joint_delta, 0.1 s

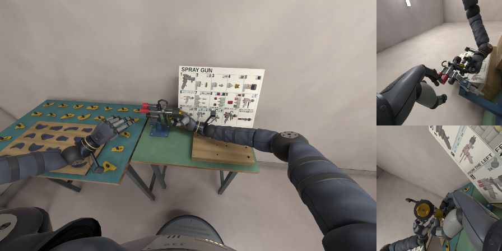R joints 70 11 -109 63 48 50 130, 531 153 982, -50 81 30, 85 52 0, 16, tips 16 24 109, 18 66 106, 7 45 63, -11 43 56, -22 42 51. L joints 55 89 -97 110 -129 -56 161, 470 314 990, 89 -38 -26, 4 63 -78, 30, tips 15 -25 125, 24 -70 125, 6 -69 126, -10 -40 66, -21 -40 59. Torso joints 682. Base. Camera 129 10 1392, 67 8 -74, 12 -99 0

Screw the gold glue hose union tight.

R500500500500500501501499t500500499i500501501m500499506r500498504l501498503 L500500500500500500500499t500500500m500500500r500500500l500500500 B500500500
